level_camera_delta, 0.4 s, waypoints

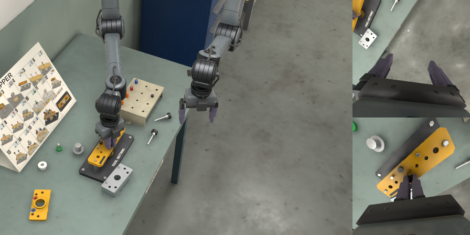R -130 1373 1176, 0 100 0, 78 0 63, 11. L 168 1168 1139, 0 100 0, 99 0 15, 94. Base. Camera 1461, 6 72 70, 100 -8 0

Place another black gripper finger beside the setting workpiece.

R500500500500500500515 L500500500 B500500500
